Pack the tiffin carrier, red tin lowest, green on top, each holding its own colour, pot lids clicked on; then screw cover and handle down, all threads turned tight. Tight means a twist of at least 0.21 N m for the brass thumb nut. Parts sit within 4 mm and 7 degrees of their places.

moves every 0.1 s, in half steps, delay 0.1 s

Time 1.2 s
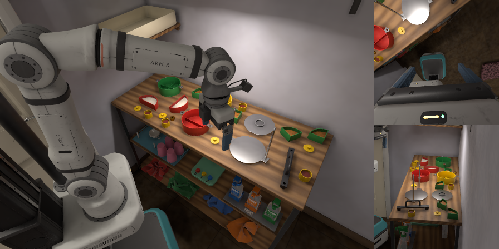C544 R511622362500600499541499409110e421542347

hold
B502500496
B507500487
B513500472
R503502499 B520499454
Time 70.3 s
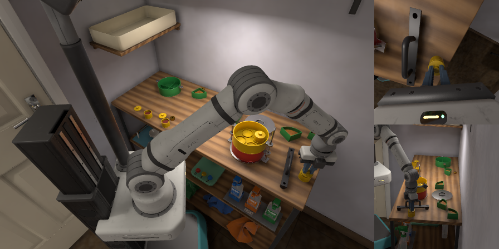C544 R606693371500600500599500483014e532579360

R500520500
R500526500
hold
hold
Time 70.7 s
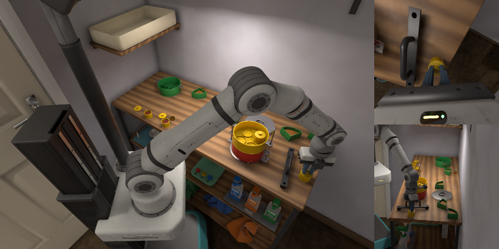C544 R606694371500600500599500483014e532579360

R500508500
R500486500
R498454506500496500500
R492418514501492498500
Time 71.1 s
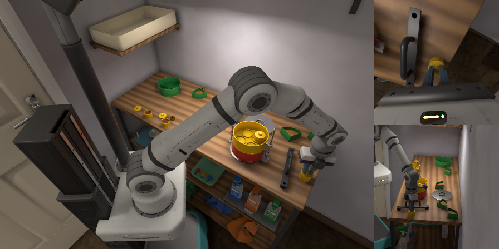C544 R606692371500600500599500483014e532579360

R482402531500484500500
R470404548500476500500
R456414566500468500500
R443424576500466500500
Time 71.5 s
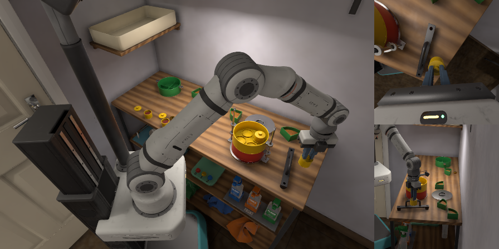C544 R600672380500600500600500499014e520567363

R432440582500464500500
R422454584499464502500
R413466585501464503500
R410474583502466501500
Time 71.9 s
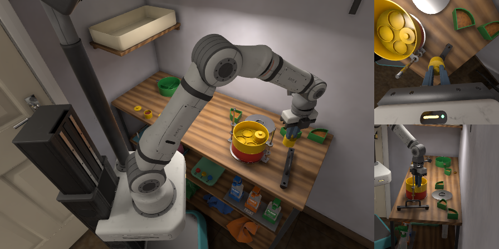C544 R585661397500600499597500525014e507559368

R407482580502466501500
R406488577500466500500
R410496572499468502500
R418502563500472500500
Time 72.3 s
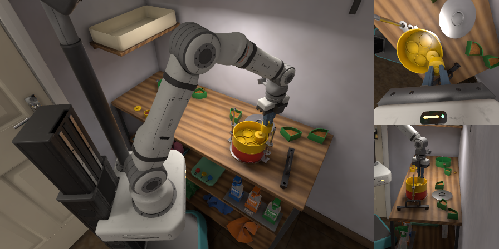C544 R566659413500600499588500547014e496553372

R438506547502478501500
R456508531502486501500
R475510518501492503500
R487508510500496500500
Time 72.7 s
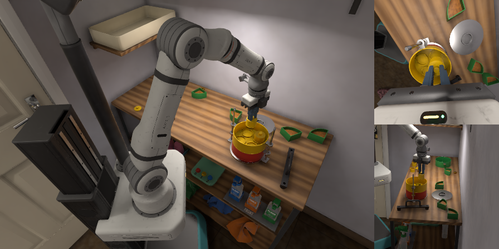C544 R556660420500600500582500557014e491552374

R497504503500498500500
hold
hold
R500500500
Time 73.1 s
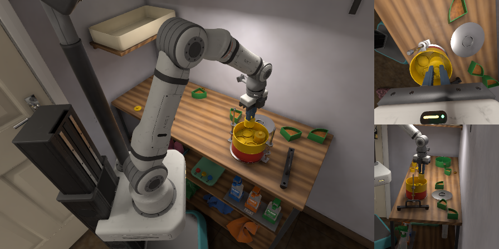C544 R555661421500600500582500558014e491552374

R500502500
R500512500
R501524498
R501538498
R502546501
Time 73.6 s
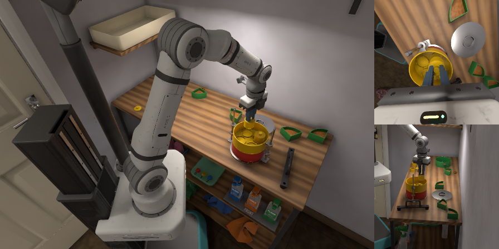C544 R555664421500600500582500558014e493553376

R500546500
R500538500
R500528500
R500518500
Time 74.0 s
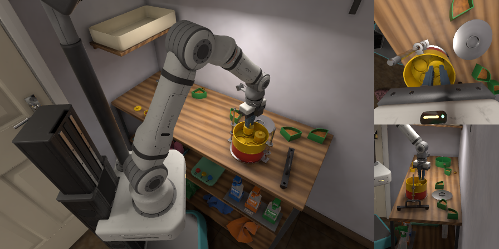C544 R556672421500600500582500558014e496555378

hold
hold
hold
hold
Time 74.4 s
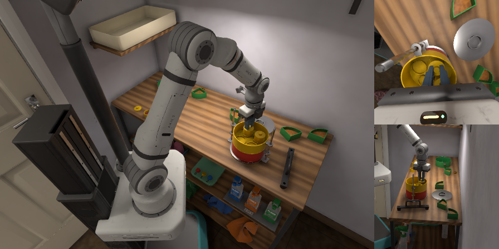C544 R556675421500600500582500558014e497556379

R500506500
R500512500500500500511
hold
hold
R500502500
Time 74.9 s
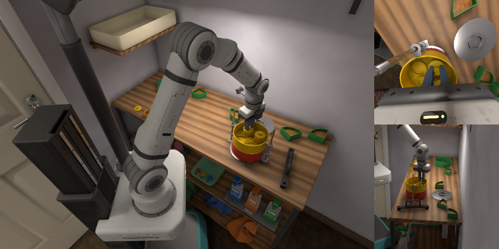C544 R555676421500600500582500558022e498557379

R500498500
R500482500
R499466502
R497458507
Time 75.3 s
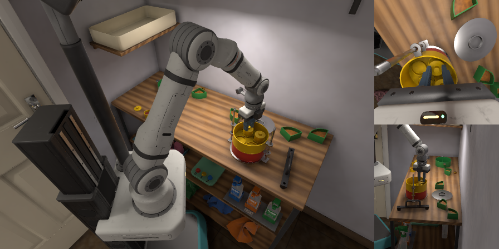C544 R556674421500600500582500558025e496556378

R493464517500500500503
R484474543
R468484569500502500500
R442496588
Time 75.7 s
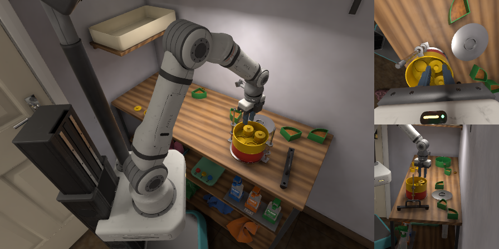C544 R553667427500600500582500558028e493555380

R422502595
R400508590
R389516580
R381522568
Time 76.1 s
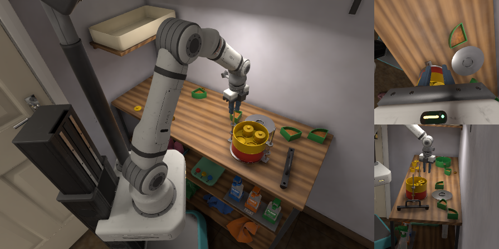C544 R536668445500600500582500557028e486555388

R378524560
R374528554
R374528550
R373530547
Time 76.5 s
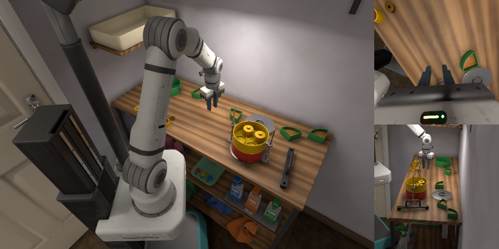C544 R514673456501600500582500557028e479555392

R372530545499500502500
R370532544
R371532542
R372532543
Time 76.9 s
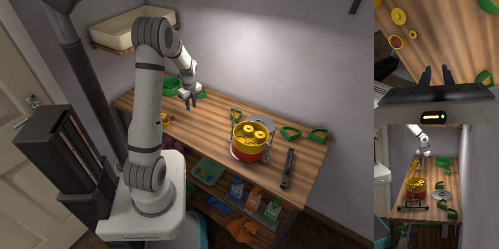C544 R485680466501600499582500557028e466558401

R373534541
R380536540
R391534536502498501500
R416530529
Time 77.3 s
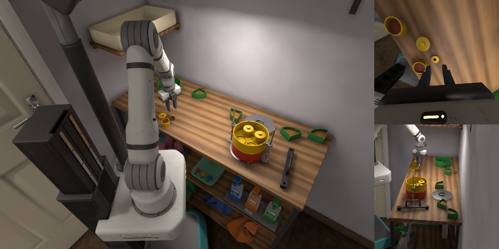C544 R460687475501600500582500557028e455563410

R442526518
R469520511499500502500
R487514505
hold
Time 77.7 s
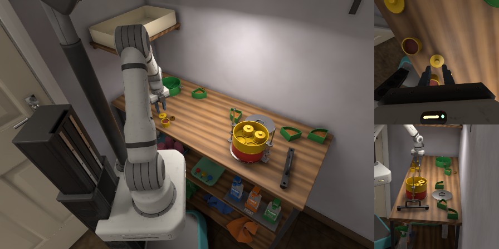C544 R449692478500600500582500558028e451566413

R500502500
hold
hold
R503512503
R504524506
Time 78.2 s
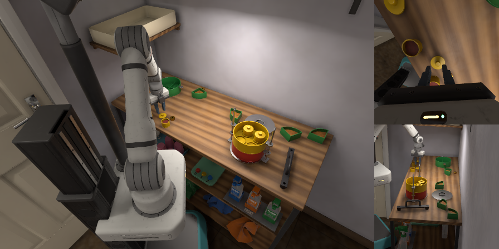C544 R449693478500600500582500558028e451567414

R504534506
R502532501
R500524500
R500516500
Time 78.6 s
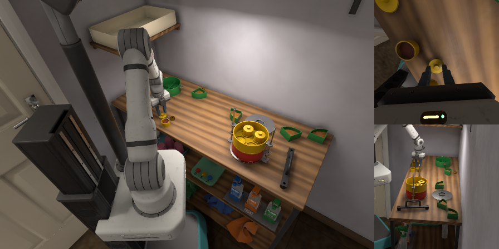C544 R449699479500600500582500558028e451570418

R500508500
hold
hold
R500500500500500500472
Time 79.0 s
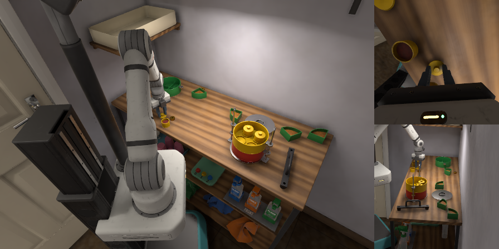C544 R449701479500600500582500558028e451571418

hold
hold
R500498500
hold
hold
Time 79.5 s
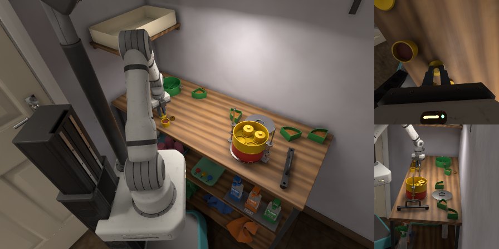C544 R449701479500600500582500558014e451571418

R500498500
R501484498
R502468494
R507450479
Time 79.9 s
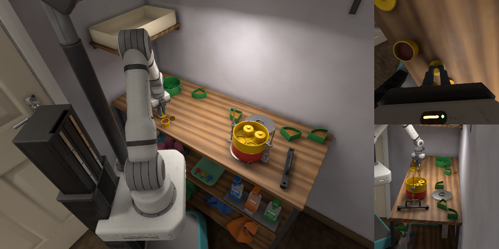C544 R449697479500600500582500558014e451569416

R512444462
R518450444
R522464433
R520480439
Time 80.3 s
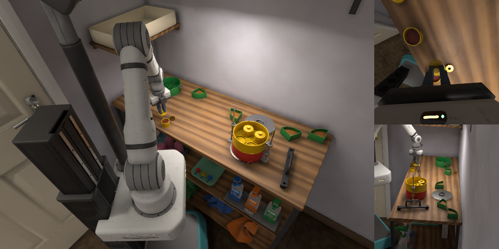C544 R453688469500600500582500558014e453560406

R517488451
R512498468
R508502482
hold
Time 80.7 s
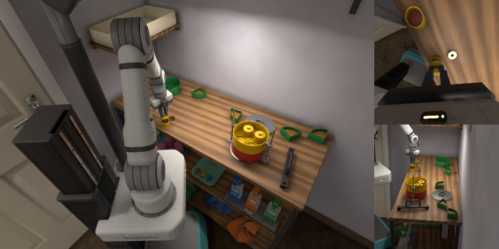C544 R455687461500600500582500558014e454557401

hold
hold
R499514502
R499526502
R499530502
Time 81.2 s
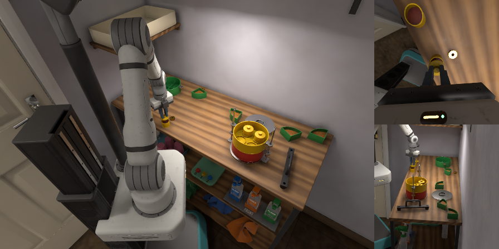C544 R455689461500600500582500558014e454558403

R500526500
R500522500
R500520500
R500518500
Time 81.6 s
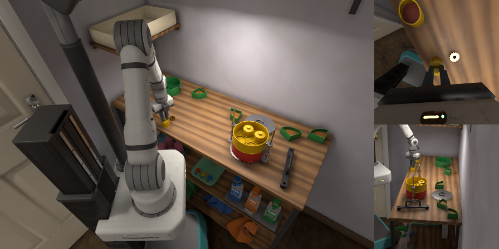C544 R455694461500600500582500558014e454560406

R500520500
hold
hold
R500504500
R503488499
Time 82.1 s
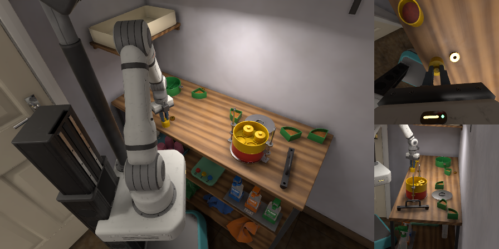C544 R455694461500600500582500558014e454560406

R509472495
R521458487500502500500
R544454473500504500500
R569454460500506500500
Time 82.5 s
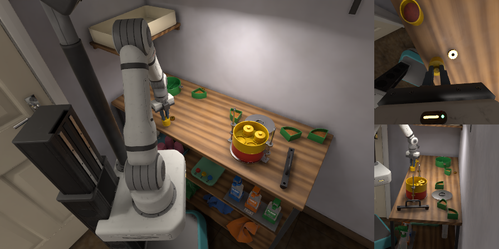C544 R458688460500600500582500557014e457556400

R588452447500508500500
R599452443500508500500
R604454440501508498500
R605454439499510497500
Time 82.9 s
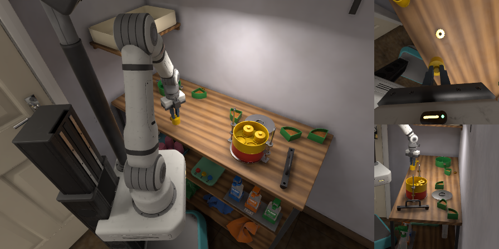C544 R476678449499600500585500553014e464550386

R606456437498510499500
R608458438498508499500
R608460438498508499500
R607460439499510497500
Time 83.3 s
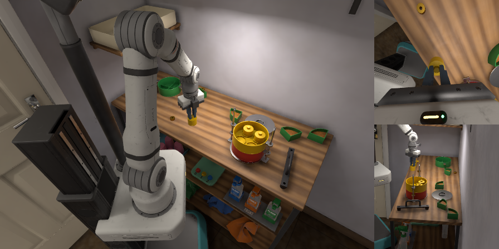C544 R498670437499600500588501547014e469546375

R609462438501510498500
R609466438501510498500
R611470439498508499500
R611474439498508499500
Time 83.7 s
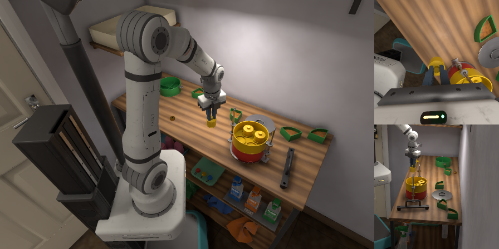C544 R520662424500600501591500541014e473545368

R607482444498508499500
R594490449499508497500
R571500463499506497500
R550506476
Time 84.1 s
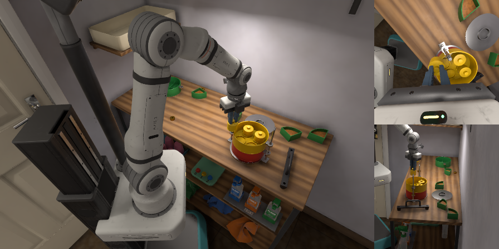C544 R540659413500600500593500536014e480546367

R530508487500502500500
R514508493
R505504498
hold
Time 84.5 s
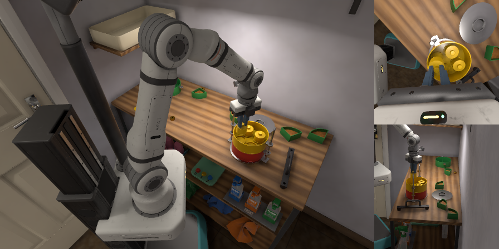C544 R545661410500600500594500535014e483547367

hold
hold
R500512500
R500526500
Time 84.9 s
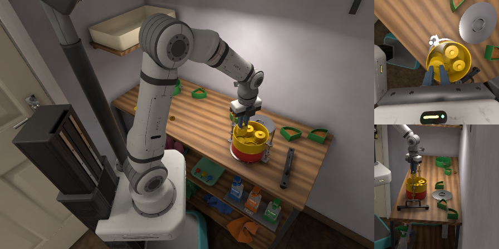C544 R545662410500600500594500535014e484548368

R500540500
R500544500
R498544499
R500540500
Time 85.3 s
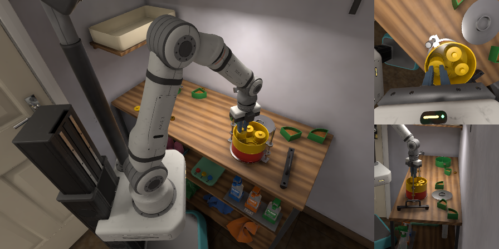C544 R545670410500600500594500535014e488550371

R500528500
R500518500
hold
hold
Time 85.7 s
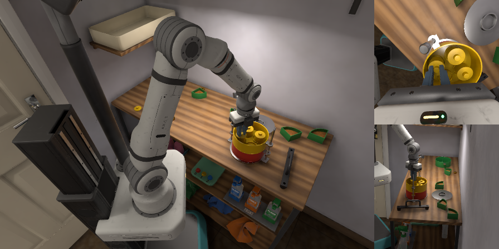C544 R545675410500600500594500535014e490551372

hold
R500506500
R500512500500500500511
hold
hold
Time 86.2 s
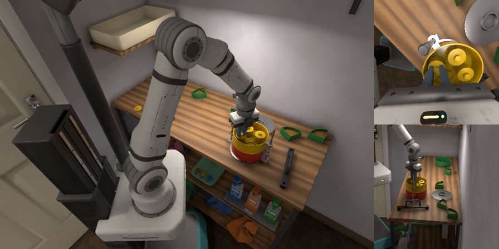C544 R545676410500600500594500535014e491551373

hold
R500502500
hold
R500498500
R500484500
